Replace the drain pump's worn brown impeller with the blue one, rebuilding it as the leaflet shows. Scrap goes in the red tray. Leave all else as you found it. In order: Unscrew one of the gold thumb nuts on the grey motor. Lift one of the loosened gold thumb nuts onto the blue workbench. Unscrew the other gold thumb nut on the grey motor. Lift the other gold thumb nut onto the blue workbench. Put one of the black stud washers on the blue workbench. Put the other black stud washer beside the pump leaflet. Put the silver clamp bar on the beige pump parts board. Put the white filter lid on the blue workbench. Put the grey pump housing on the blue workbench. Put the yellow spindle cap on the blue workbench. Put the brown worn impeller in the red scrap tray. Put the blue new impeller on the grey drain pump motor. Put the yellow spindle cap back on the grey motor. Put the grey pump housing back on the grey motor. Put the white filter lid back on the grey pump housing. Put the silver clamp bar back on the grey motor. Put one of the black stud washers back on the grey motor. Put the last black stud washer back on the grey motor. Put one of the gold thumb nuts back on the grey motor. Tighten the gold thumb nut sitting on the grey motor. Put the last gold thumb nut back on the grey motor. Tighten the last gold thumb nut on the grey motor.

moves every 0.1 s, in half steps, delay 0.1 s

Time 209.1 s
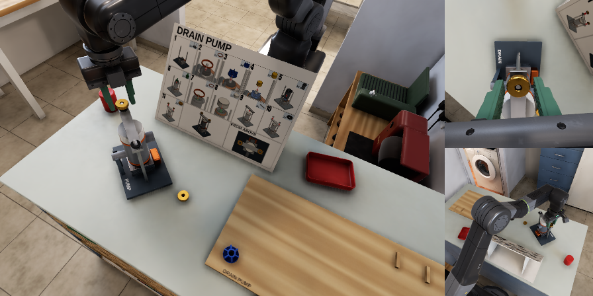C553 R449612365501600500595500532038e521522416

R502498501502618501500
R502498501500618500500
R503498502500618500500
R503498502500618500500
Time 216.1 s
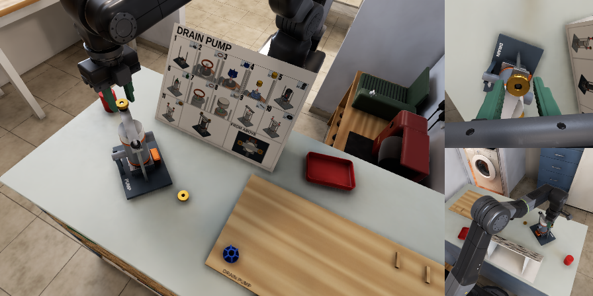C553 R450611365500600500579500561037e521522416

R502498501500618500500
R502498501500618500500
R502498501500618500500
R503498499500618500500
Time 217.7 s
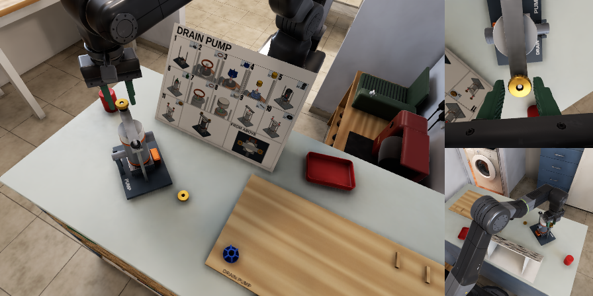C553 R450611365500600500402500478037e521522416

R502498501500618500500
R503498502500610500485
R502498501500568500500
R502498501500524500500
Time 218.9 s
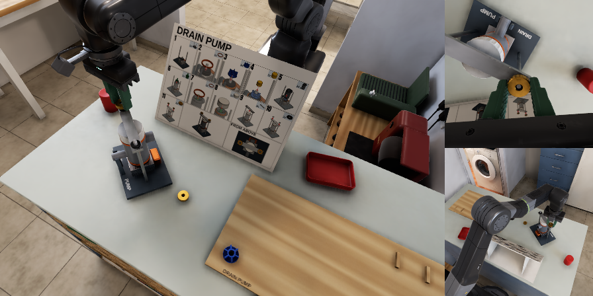C553 R449611365500600500414500551028e521522416

R504498501500384500500
R504498501500382500500
R504498501500380500500
R504498501500382500500
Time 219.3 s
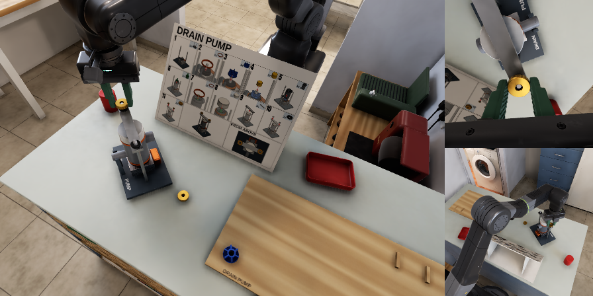C553 R449611365500600500404500473028e521522416

R504498501500382500500
R504498501500382500500
R503498499500382500500
R503498499500380500500
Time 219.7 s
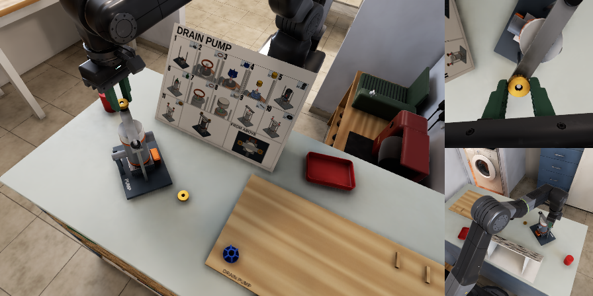C553 R449611365500600500471500404028e521522416

R503498499500380500500
R503498499500382500500
R503498499500382500500
R503498499500382500500
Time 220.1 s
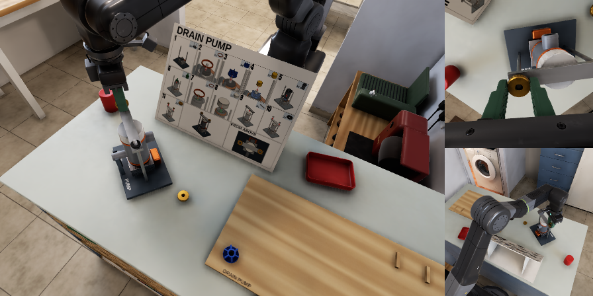C553 R449611365500600500557500418028e521522416

R504498501500382500500
R504498501500382500500
R504498501500380500500
R504498501500380500500
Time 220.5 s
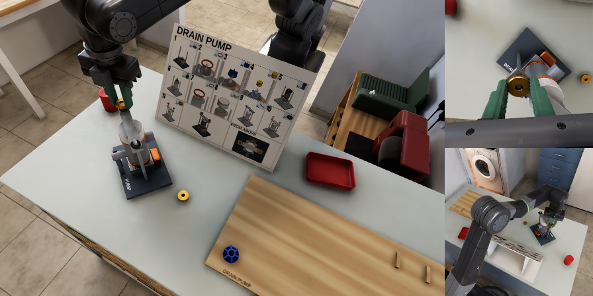C553 R449611365500600500598500482028e521522416

R504498501500382500500
R504498501500382500500
R504498501500382500500
R504498501500382500500
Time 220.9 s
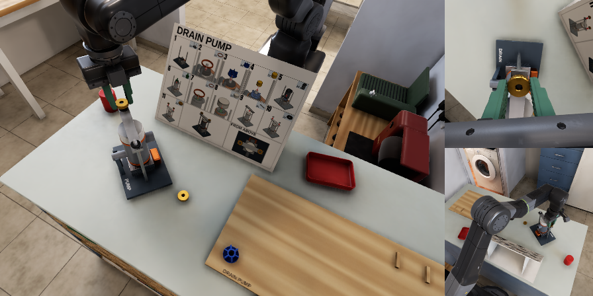C553 R449611365500600500575500566028e521522416

R504498501500382500500
R504498501500382500500
R504498501500380500500
R504498501500388500514
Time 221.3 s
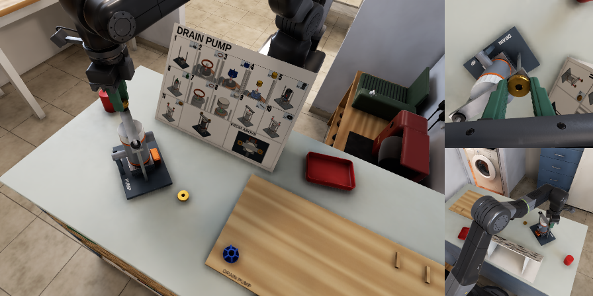C553 R449611365500600500484500599028e521522416

R504498501500432500509
R504498501500476500500
hold
hold
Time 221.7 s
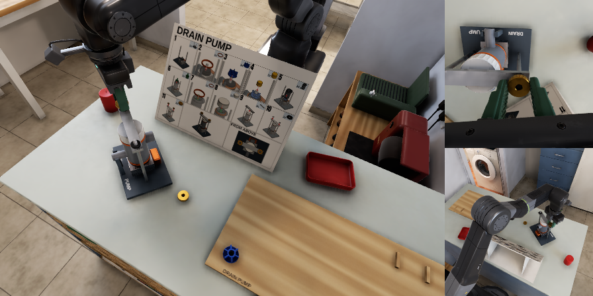C553 R449611365500600500445500583036e521522416

hold
hold
hold
R502498501500550500500
R502498501500600500500
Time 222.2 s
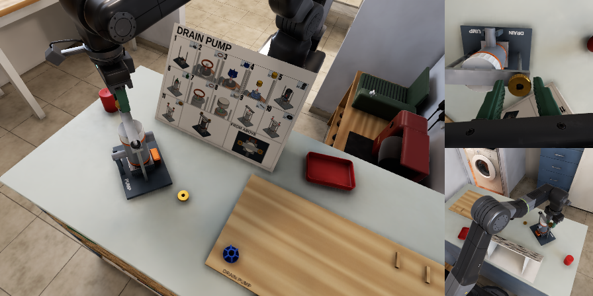C553 R450611365500600500449500586037e521522416

R502498501502616501500
R503498502502618501500
R504498501500618500500
R502498501500618500500
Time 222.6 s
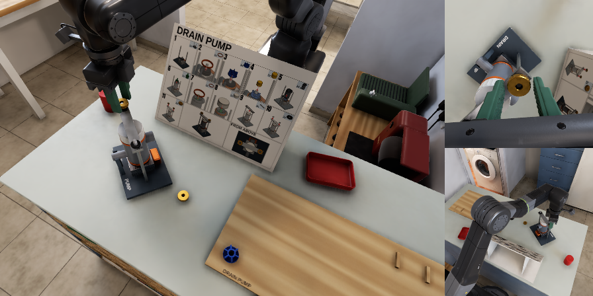C553 R450611365500600500544500590037e521522416

R502498501500618500500
R502500501500618500500
R503498502500618500500
R503498502500618500500
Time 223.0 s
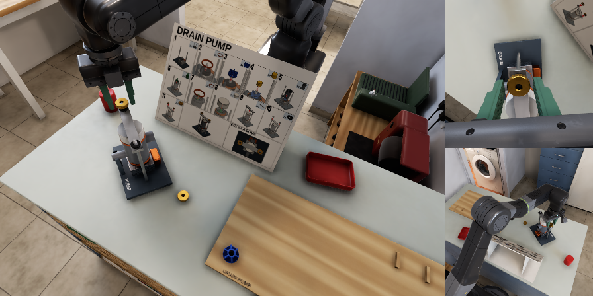C553 R450611365500600500598500521037e521522416

R503498499500618500500
R503498499500618500500
R502498501500618500500
R502498501500618500500
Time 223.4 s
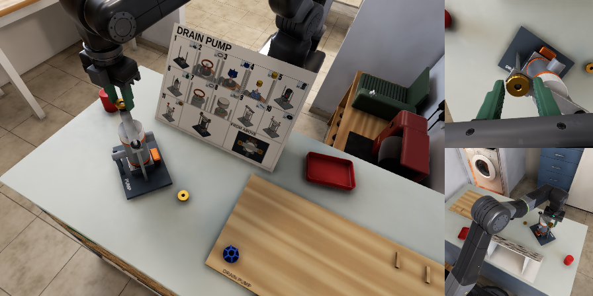C553 R450611365500600500577500437037e521522416

R502498501500618500500
R503498502500618500500
R503498502500618500500
R502498501500618500500
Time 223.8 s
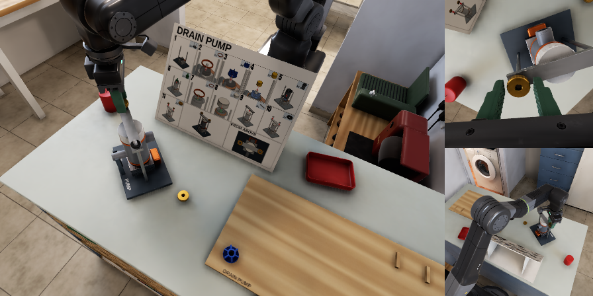C553 R450611365500600500499500400037e521522416

R503498499500618500500
R503498499500616500500
R503498502500616500500
R503498502500618500500
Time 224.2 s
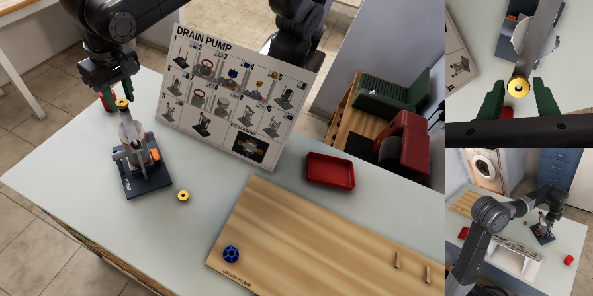C553 R450611365500600500422500438037e521522416

R502498501500618500500
R502498501500618500500
R503500502502618501500
R503498502502610501485
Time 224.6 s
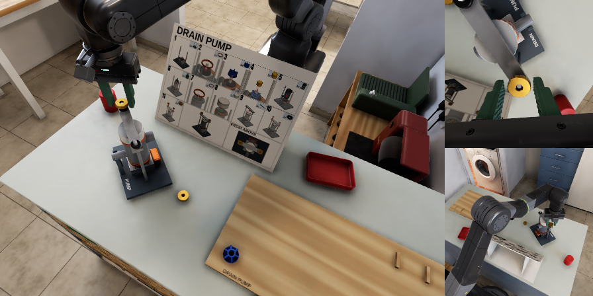C553 R450611365500600500403500523037e521522416

R503498499500568500500
R502498501499524502500
hold
R504498501500500500500
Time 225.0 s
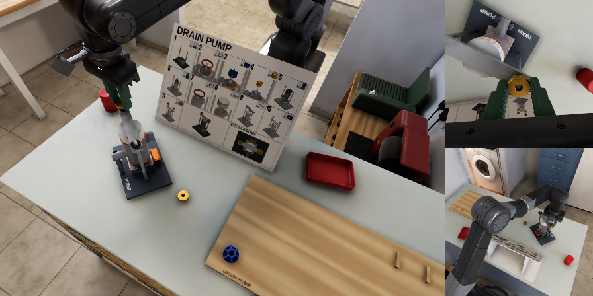C553 R449611365500600500414500552029e521522416

hold
hold
R504498501500498500490
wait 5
R504498501500450500500
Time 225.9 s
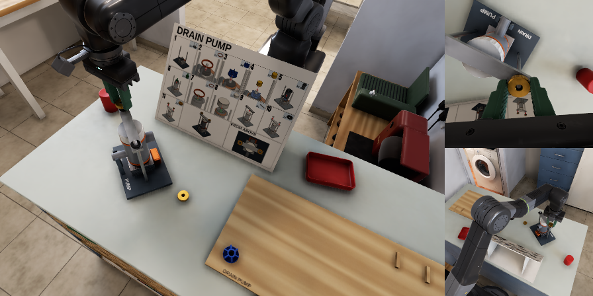C553 R449611365500600500414500551028e521522416

R504498501500400500500
R504498501500384500500
R504498501500382500500
R504498501500380500500
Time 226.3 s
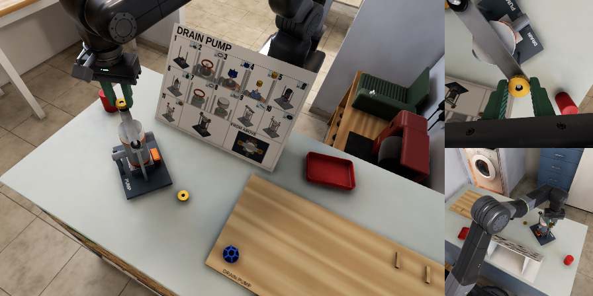C553 R449611365500600500400500495028e521522416

R504498501500382500500
R503498502500382500500
R503498499500382500500
R503498499500382500500
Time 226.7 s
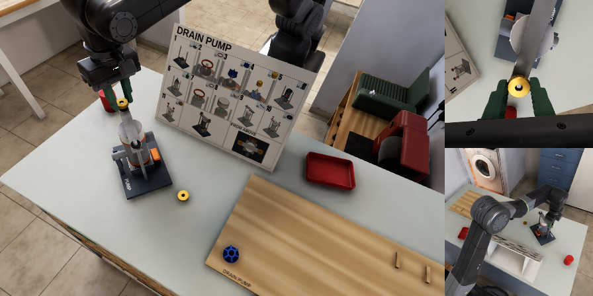C553 R450611365499600500442500419028e521522416

R503498499500382500500
R503498499500382500500
R503498499500382500500
R503498499500382500500
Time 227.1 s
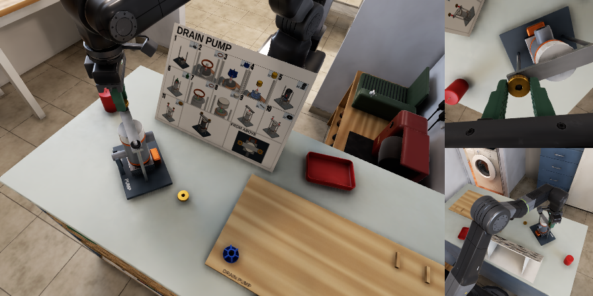C553 R450611365500600500538500407028e521522416

R503498499500382500500
R503498499500382500500
R503498499500382500500
R503498499500382500500
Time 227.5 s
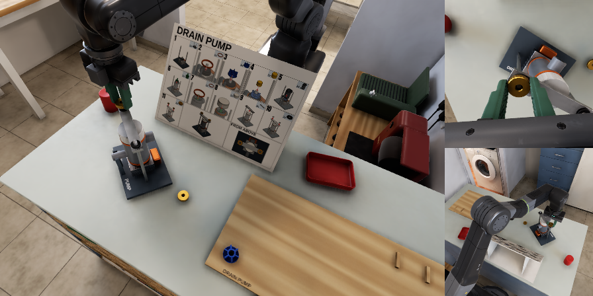C553 R449611366500600500596500472028e521522416

R503498499500382500500
R504498498500382500500
R504498498500382500500
R506498499500380500500
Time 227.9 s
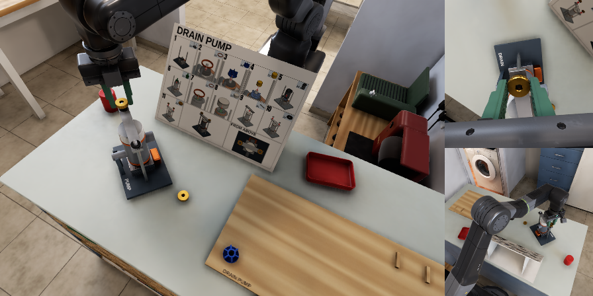C553 R449611365500600500588500548028e521522416

R506498499500380500500
R504498501500382500500
R504498501500382500500
R504498501500382500500
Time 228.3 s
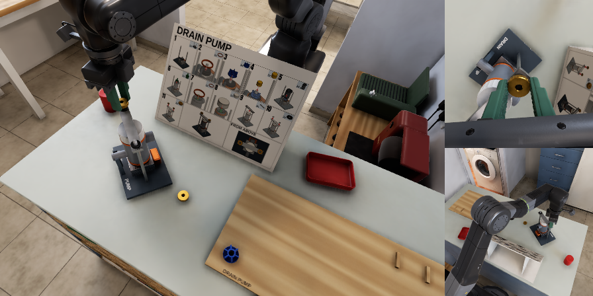C553 R449611365500600500517500599028e521522416

R504498501500390500515
R504498501501432498509
R504498501501476498500
hold
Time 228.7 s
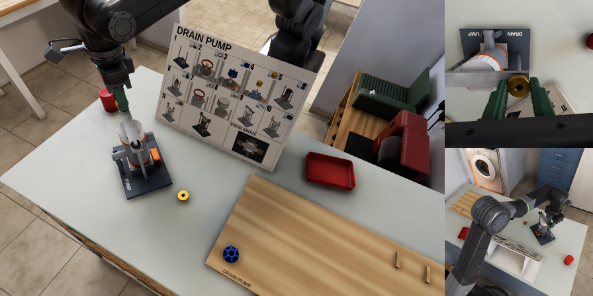C553 R449611365500600501445500584032e521522416

hold
hold
hold
hold
hold
